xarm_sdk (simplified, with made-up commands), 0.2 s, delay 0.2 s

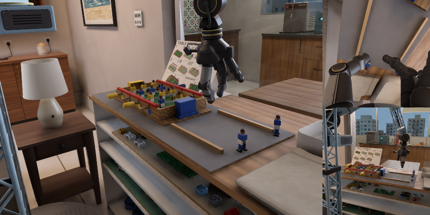R 598 -440 171, 10 3 -99, 93 36 10, 32, tips 0 -29 176, 30 124 157, 0 27 178, -30 123 158. Base. Camera 53 -1098 420, 44 84 -32, 88 -48 -6
arm.set_servo_cartesian([597.5, -440.1, 170.6, 174.2, 0.7, 110.9])
arm.set_gripper_position(180)
arm.move_thumb(0.0, -29.0, 175.9)
arm.move_index(30.3, 124.0, 157.4)
arm.move_middle(0.0, 26.6, 178.2)
arm.move_ring(-30.3, 123.3, 158.3)
base.move(0.0, 0.0, 0.0)

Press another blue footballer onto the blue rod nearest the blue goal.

arm.set_servo_cartesian([608.5, -537.1, 151.9, 172.3, 0.2, 91.3])
arm.move_thumb(0.0, -28.9, 176.0)
arm.move_index(30.3, 124.3, 157.1)
arm.move_middle(0.0, 26.7, 178.2)
arm.move_ring(-30.3, 125.1, 157.0)
